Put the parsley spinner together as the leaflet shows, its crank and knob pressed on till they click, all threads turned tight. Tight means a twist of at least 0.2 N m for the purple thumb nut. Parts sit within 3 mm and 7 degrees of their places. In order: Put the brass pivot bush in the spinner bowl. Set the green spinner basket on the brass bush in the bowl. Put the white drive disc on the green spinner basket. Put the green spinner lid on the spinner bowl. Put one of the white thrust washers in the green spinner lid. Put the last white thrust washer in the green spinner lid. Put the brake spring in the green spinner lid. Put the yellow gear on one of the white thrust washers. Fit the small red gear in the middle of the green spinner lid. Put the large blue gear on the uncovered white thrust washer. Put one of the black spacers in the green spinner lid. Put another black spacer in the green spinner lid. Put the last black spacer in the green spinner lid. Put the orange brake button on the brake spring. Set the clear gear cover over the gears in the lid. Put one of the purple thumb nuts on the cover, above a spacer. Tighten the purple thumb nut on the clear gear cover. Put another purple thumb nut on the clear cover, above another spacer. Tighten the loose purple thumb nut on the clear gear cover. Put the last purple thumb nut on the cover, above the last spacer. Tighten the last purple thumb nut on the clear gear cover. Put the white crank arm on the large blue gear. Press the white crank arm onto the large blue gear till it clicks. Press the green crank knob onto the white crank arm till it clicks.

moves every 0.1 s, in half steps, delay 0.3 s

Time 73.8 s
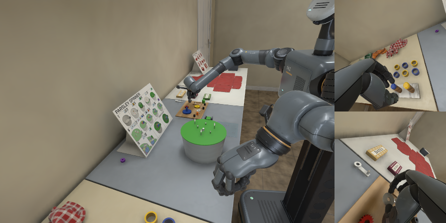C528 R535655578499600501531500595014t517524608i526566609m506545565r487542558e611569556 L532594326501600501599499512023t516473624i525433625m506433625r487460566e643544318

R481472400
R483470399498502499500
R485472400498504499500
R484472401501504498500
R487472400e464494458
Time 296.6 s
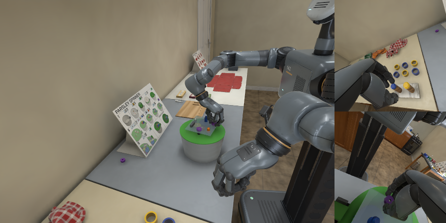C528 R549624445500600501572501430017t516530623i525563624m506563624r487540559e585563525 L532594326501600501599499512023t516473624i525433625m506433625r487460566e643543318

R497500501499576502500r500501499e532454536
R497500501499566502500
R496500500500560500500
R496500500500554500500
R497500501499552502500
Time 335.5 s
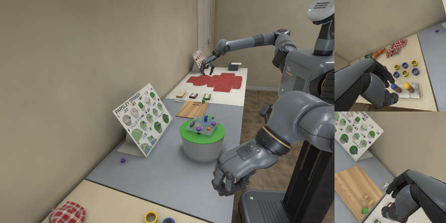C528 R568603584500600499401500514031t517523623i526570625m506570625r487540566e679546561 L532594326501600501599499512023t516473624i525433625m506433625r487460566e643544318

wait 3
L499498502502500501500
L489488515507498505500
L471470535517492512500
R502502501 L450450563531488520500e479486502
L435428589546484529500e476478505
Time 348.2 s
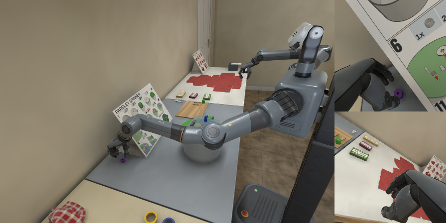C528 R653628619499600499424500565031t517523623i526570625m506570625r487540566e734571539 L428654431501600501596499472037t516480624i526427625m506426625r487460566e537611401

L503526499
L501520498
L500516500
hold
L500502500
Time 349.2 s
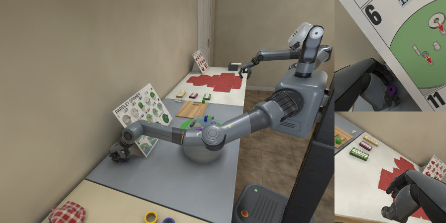C528 R654628619499600499424500565031t517523623i526570625m506570625r487540566e734571539 L428662431501600501596499472036t517479624i526427625m506427625r487460566e538614402

Lt500495500i499506500m500505500
Lt500494500i499507500m500505500
Lt500500499i500501499m500505500
Lt501494498i500505498m500502499
Lt502486496i499508498m500504498r500500498
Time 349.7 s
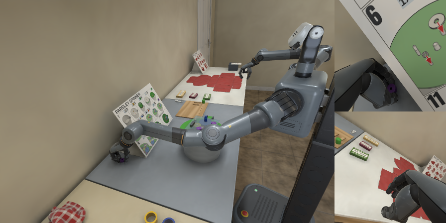C528 R654628619499600499424500565031t517523623i526570625m506570625r487540566e734571539 L428662431501600501596499472020t516472624i525435626m506436625r487460566e538614402

Lt503478493i499511497m500507496r500500497
Lt503477493m500508496
Lt502479493i499512496r500500497
Lm500507497r500500497
hold
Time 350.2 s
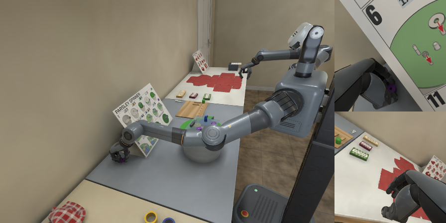C528 R654628619499600499424500565031t517523623i526570625m506570625r487540566e734571539 L429662431501600501596499472017t516471623i525437625m506438624r487459564e538614402

Lt503479494r500500497
hold
L500500500
L500482500r500499498
L500458500t503482495i499511497m500506498
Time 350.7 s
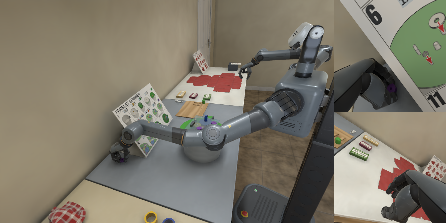C528 R654628619499600499424500565031t517523623i526570625m506570625r487540566e734571539 L429662431501600501596499472016t516470623i525437625m506438624r487459560e538614402

L504434502t503485496i499509497m500505499r500499498
L508418501r500499499
L508406501500502500500m500505498r500499499
L507400503t503484495i499510497m500506497
L509398504501504498500t502485496m500505498
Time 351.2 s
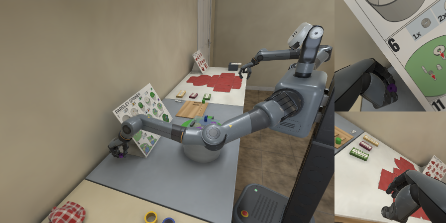C528 R653628619499600499424500565031t517523623i526570625m506570625r487540566e734571539 L429654431501600501596499472017t516470624i525436625m506437624r487458557e538612400

L510398502
L510396502500504500500
L510396502e491450505
L514398504500504500500
L520400504500506500500
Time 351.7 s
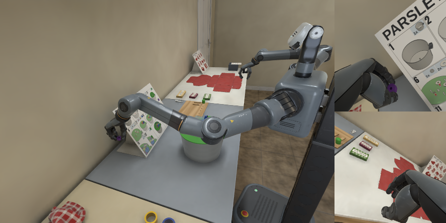C528 R653628619499600499424500565031t517523623i526570625m506570625r487540566e734571539 L431624432501600501595499470017t516470624i525436625m506437624r486457556e536603398

L535408511500510500500
L554420517500514500500
L575444524501522498500t502484496
L589472526499526497500t502482494i499511496m500506497
L595496527499528497500t503480494i499512496m500507497
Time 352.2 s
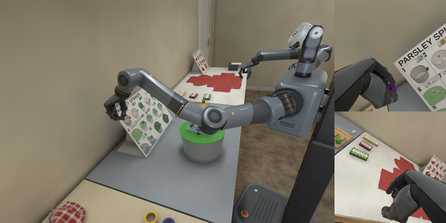C528 R653628619499600499424500565031t517523623i526570625m506570625r487540566e734571539 L438598434500600501593500464017t516470624i525436625m506437624r486457556e534592399

L596512529501530498500t503479493i499513496m500508497
L598520530501530498500e529532445
L598522530501528498500e526532455
L598520530501528498500
L598522530501530498500
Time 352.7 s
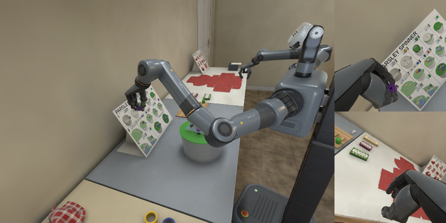C528 R653628619499600499424500565031t517523623i526570625m506570625r487540566e734571539 L462593441500600500581500442016t516470624i525436625m506438624r486457556e539597386

L598524530500530496500
L597522532500528496500
L597520532499528497500
L598520530501530498500
L598522530501530498500
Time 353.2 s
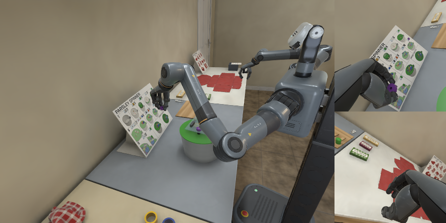C528 R654628619499600499424500565031t517523623i526570625m506570625r487540566e734570539 L489599449500600500563499422016t516470624i525436625m506438624r486457556e546607377

L596522529501528498500
L586520527499526497500
L576516525500522496500
L561514520502518496500
L545510513501514498500t502483495i499512496m500506497
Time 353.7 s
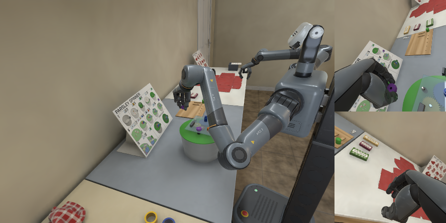C528 R654628619499600499424500565031t517523623i526570625m506570625r487540566e734570539 L515604457500600499540499409016t516470624i525436625m506438624r486457556e550615375

L524504506t502485496i499511497
Lt502486496m500505498
L500502500i499510497
hold
hold
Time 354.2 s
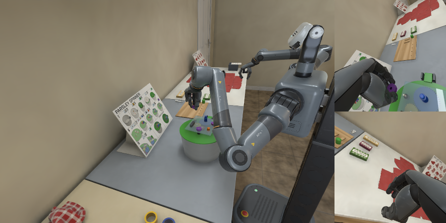C528 R654628619499600499424500565031t517523623i526570625m506570625r487540566e734570539 L528606461501600499529499404017t516470624i525436625m506438624r486457556e551619375

R500496500 L500500500
R500490500e500492500 Le505498498
R500482500e500484500 L500502500e509494495
R501476498e500476500 L500502500e514490493
R501472498e500470500 Le514488493
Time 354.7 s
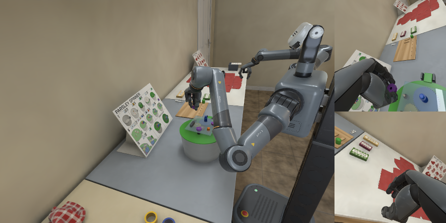C528 R653627619499600499424500565031t517523623i526570625m506570625r487540566e734570539 L527607461501600499529499404017t516470624i525436625m506437624r486457556e551619375

R500466500e500464500 Le517484490
R500464500e500462500 Le519484491
R500460500e500460500 Le522480490
R500460500e500460500 Le522478490
R500460500e500460500 Le522478490
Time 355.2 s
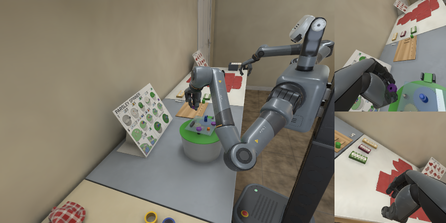C528 R654621619499600499424500565031t517523623i526570625m506570625r487540566e734564539 L527607461501600499529499404017t516470624i525436625m506437624r486457556e555616373

R500462500e500460500 Le520478489
R500464500e500462500 L500500500e519478491
R500470500e500468500 Le517480492
R500474500e500474500 Le514482493
R500480500e500480500 Le511486496
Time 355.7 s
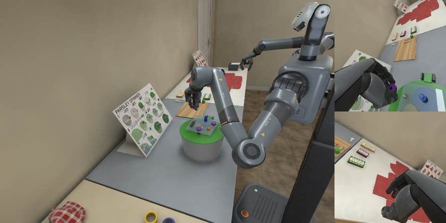C528 R654609619499600499424500565031t517523623i526570625m506570625r487540566e734553539 L527607461501600499529499404017t516470624i525436625m506437624r486457556e560610371

R500484500e500486500 L500498500
hold
hold
hold
hold
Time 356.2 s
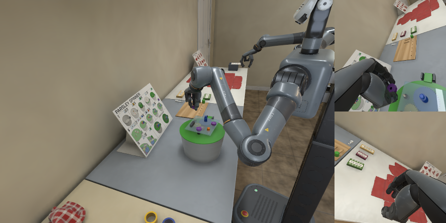C528 R653603619499600499424500565031t517523623i526570625m506570625r487540566e734546539 L527607461501600499529499404017t516470624i525436625m506437624r486457556e564606369

L501498503 B500500502
R496498498 B500500503
R492498499500498500500 L501500503500502500500 B500500505
R489500500 L500500504 B500500507
R489500500 L499500506 B500500509
R491500500500498500500 L500500509500502500500 B500500510
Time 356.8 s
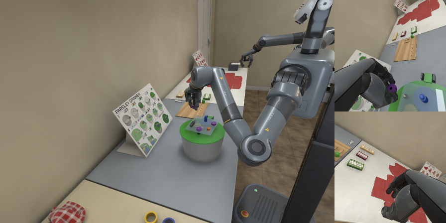C528 R652603618499600499424500565031t517523623i526570625m506570625r487540566e734546539 L528607461501600499529499404017t516470624i525436625m506437624r486457556e564606369

R494500499 L501498513 B500500511
R494500499 L502498516500504500500 B500500512
R494500499 L503500519500506500500 B500500513
R494498499 L504500521 B500500514
R494498499500498500500 L503500523500504500500 B500500515
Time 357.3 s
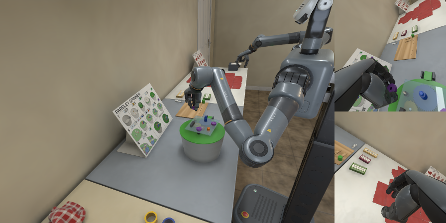C528 R644603618499600499421500561031t517523623i526570625m506570625r487540566e729545543 L527607459501600499531499405017t516470624i525436625m506437624r486457556e564605367

R494500499 L503498523502506501500 B500500517
R494500499 L504500526502506501500 B500500518
R495500498 L505500528500506500500 B500500519
R495500498 L504498530500508500500 B500500519
R494500499500498500500 L503500532500508500500 B500500520
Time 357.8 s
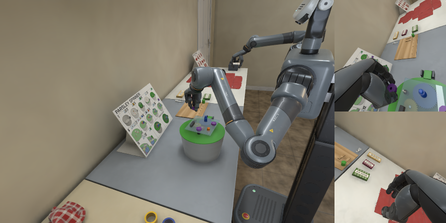C528 R633603617499600499417500556031t517523623i526570625m506570625r487540566e723545548 L527607458501600499531499405017t516470624i525436625m506437624r486457556e565604365

L504500535502508501500 B500500521
R495498498 L504500537502508501500 B500500522
R495498498 L504500537500508500500 B500500523
R495500498 L505498537500508500500 B500500524
L505498539500508500500 B500500524
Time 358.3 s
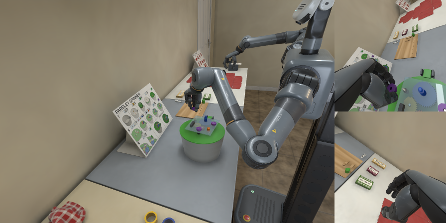C528 R617603614499600499412500548031t517523623i526570625m506570625r487540566e714545553 L527607457501600499532499405017t516470624i525436625m506437624r486457556e565602363

R498500499500498500500 L506500542500508500500 B500500524
L506500542502508501500 B500500524
L506500542502510501500 B500500524
R498500499 L506498542500510500500 B500500524
L506498542500510500500 B500500524
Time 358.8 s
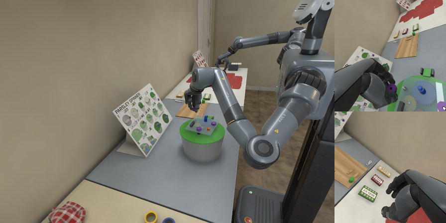C528 R601603609500600499408500539031t517523623i526570625m506570625r487540566e703545558 L527607456501600499533498406017t516470624i525436625m506437624r486457556e565601362

L505500544503510499500 B500500525
L505500544502510501500 B500500525
L506500542500508500500 B500500525
L506500542500508500500 B500500523
R502498501 L505500544500510500500 B500500523
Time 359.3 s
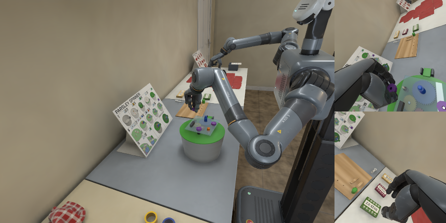C528 R585603603500600499405500531031t517523623i526570625m506570625r487540566e692544562 L527607455501600499533499406017t516470624i525436625m506437624r486457556e567601362

R504500502 L505498544502510501500 B500500523
L506498542502508501500 B500500522
R503500499 L505500539500508500500 B500500521
R504498502500502500500 L505500539500510500500 B500500521
L505500537500508500500 B500500520
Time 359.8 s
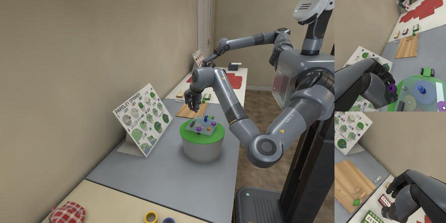C528 R571603596500600499402500522031t517523623i526570625m506570625r487540566e681545565 L527607455501600499533499406017t516470624i525436625m506437624r486457556e568600362

R504500502 L506500536502508501500 B500500519
R504500502 L504498535502508501500 B500500518
R505500502 L504498535500508500500 B500500517
R505500502 L503500532500506500500 B500500516
R505500502500502500500 L504500530500506500500 B500500515
